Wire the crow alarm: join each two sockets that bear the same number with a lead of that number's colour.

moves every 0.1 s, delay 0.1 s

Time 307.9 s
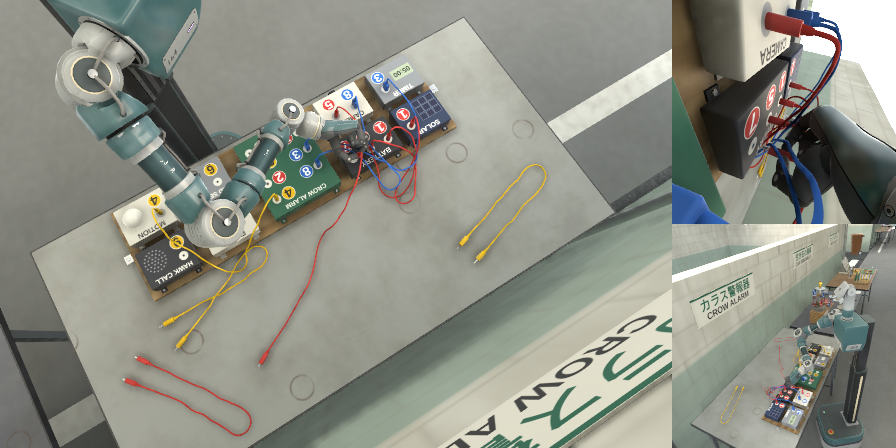C576 R518776365557551435575500566000t517535606i519556608m507545563r490543555l478542550e439728308

hold
hold
hold
R497502503494500499500t501509496i502491495
R494505505490500499500i502490495
R495504505
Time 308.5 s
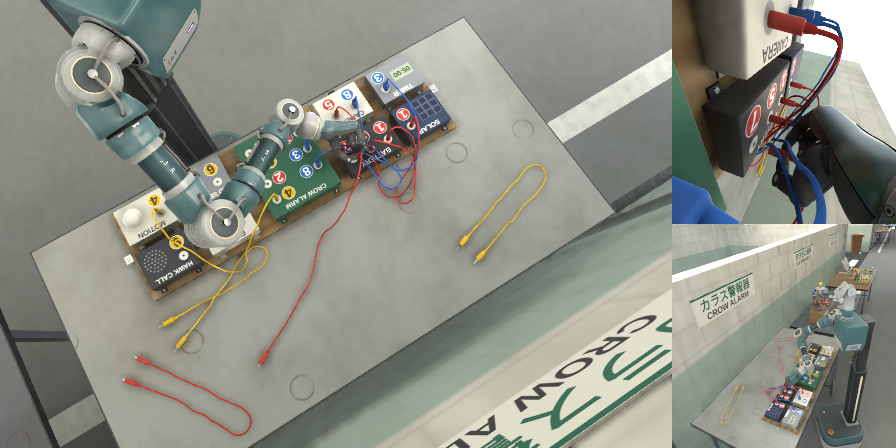C576 R518776365557548434575502566000t517535606i519556608m507545563r490543555l478542550e439728308

R497501503497499500500
R499500501
R500500501500500500500
hold
hold
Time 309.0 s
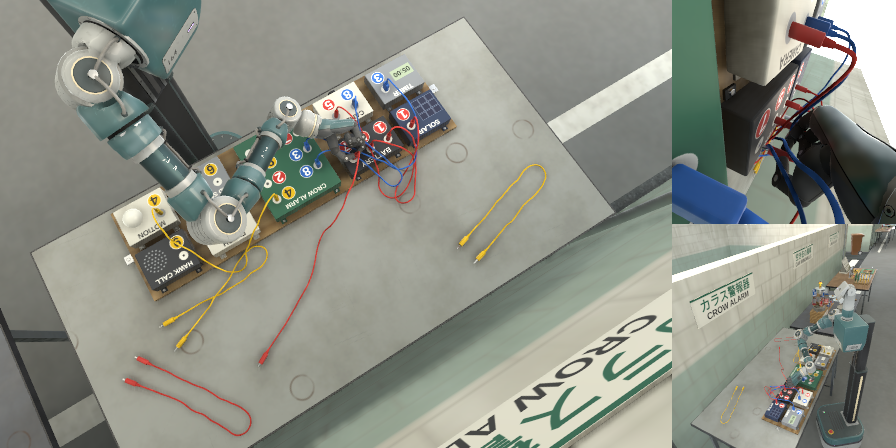C576 R517777365558544431575506566000t517535606i519555608m507545563r490543555l478542550e440730310

hold
R497500502
R496500502
R497500502
hold
hold
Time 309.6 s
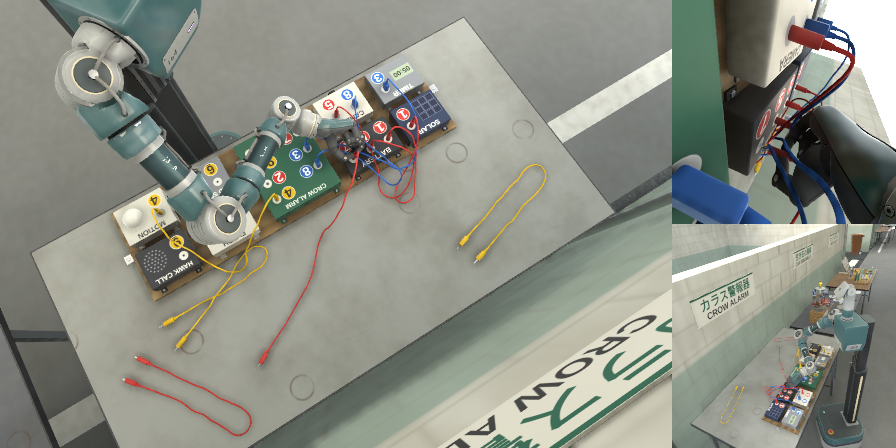C576 R516777366557544431575505566000t517535606i519555608m507545563r490543555l478542550e439730310

hold
hold
R499500502
hold
R499500502
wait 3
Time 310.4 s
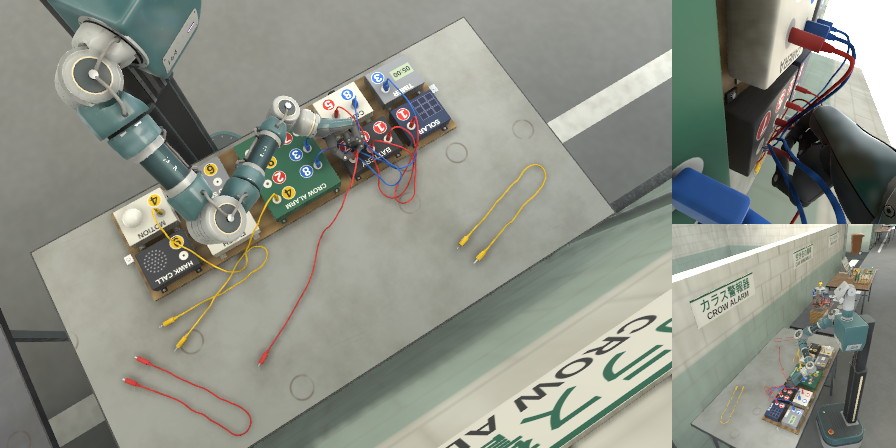C576 R516778366557544431575505566000t517535606i519555608m507545563r490543555l478542550e439730310

hold
R499500501501500500500
R499502501
R499504501
R500503502
hold
